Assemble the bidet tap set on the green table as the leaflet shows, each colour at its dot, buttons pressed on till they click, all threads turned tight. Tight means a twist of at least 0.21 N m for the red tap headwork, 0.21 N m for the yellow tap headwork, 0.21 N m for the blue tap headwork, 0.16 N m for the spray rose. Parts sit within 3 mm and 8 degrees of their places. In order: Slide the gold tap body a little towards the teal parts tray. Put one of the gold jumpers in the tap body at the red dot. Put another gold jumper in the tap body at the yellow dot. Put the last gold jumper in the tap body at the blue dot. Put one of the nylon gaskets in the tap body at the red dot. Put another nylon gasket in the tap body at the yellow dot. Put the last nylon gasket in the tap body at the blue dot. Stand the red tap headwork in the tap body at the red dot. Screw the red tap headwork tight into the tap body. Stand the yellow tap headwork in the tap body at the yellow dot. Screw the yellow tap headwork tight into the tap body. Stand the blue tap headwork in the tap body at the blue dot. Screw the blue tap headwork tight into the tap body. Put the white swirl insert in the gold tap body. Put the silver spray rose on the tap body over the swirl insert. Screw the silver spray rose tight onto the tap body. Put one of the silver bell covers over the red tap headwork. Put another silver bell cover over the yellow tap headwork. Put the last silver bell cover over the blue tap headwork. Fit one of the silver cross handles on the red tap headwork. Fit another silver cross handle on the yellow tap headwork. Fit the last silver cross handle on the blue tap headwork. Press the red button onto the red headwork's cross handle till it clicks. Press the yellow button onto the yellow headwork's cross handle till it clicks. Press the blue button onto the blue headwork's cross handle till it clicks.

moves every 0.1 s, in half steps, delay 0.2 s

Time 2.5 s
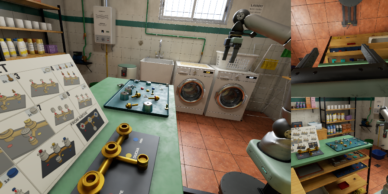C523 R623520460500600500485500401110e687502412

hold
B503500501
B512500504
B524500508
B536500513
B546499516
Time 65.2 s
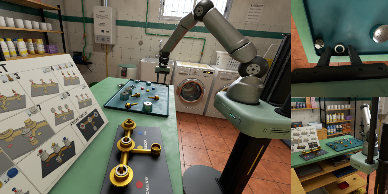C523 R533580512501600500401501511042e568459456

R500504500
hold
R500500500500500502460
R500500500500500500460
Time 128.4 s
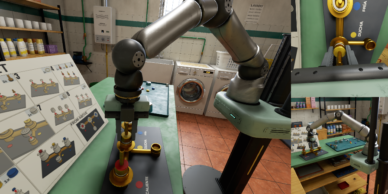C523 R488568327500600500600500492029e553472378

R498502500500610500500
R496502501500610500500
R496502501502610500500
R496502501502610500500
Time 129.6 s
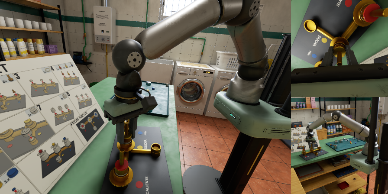C523 R488568327500600499420500440029e562472364

R497502505502610500500
R499502504502610500500
R499500504502606500500
R499500504502572500500
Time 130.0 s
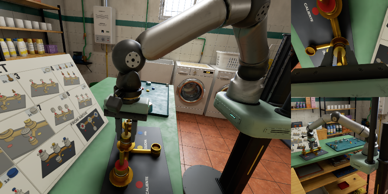C523 R488568327500600499405500531029e566474357

R499500504502528500500
hold
hold
R498500502502500500511
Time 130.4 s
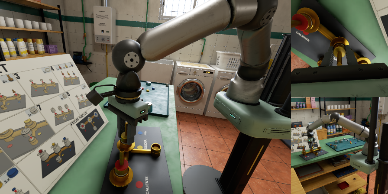C523 R488568327500600500426500567029e567475355

hold
hold
hold
R500500502500482500500
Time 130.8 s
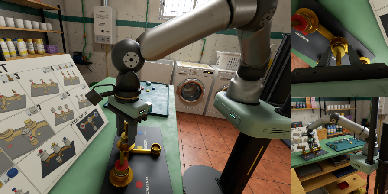C523 R488568327500600500426500568040e567475355

R500500502500436500500
R500500500500398500500
R500500498500386500500
R500500500500384500500
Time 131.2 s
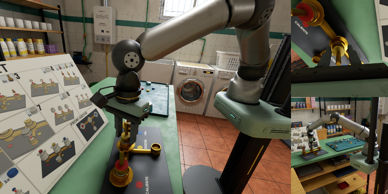C523 R488568328500600501409500540040e566474356

R500500500500384498500
R500500500500384498500
R500500500498384500500
R502500500498384500500
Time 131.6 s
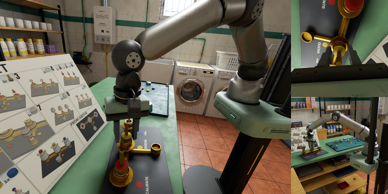C523 R488568327500600501417500445040e562472363

R500500500500384500500
R500500500502384500500
R500500500500384500500
R500500500500384498500
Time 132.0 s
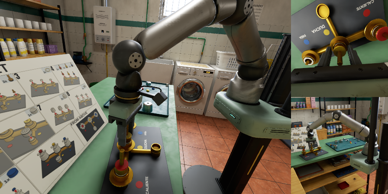C523 R488568327500600500491500400040e559471369

R500500500500384500500
R500500500500384500500
R500500500500384500500
R498500500500384500500
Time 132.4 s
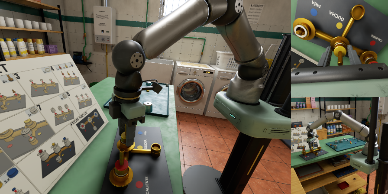C523 R488568327500600500564500423040e556471374

R500500500500386500500
R500500500500386500500
R500500500500384500500
R500500500500384500500
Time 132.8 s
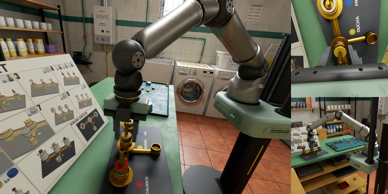C523 R488568327500600500599500512040e551473381

R500500500500384500500
R500500500500402500460
R500500500500448500500
R500502500500484500500
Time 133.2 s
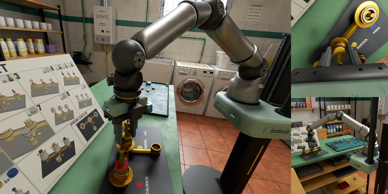C523 R488568327500600500558500582029e548475386

hold
R502502500500518500500
R502502500500562500500
R500502500500596500500
